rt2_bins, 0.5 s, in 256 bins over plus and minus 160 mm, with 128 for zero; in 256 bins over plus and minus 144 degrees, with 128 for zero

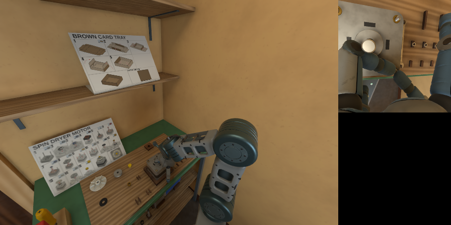R 477 -45 99, 39 -12 -91, -31 -95 -1, 3, tips 0 -11 128, 105 0 152, 0 11 127, -100 0 155. Base. Camera 24 129 730, 80 -33 -50, -38 -93 0

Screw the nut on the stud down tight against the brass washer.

0 127 128 127 128 128 128 255 128 126 130 126 128 129 128 131 131 128 128 128 128 128 128
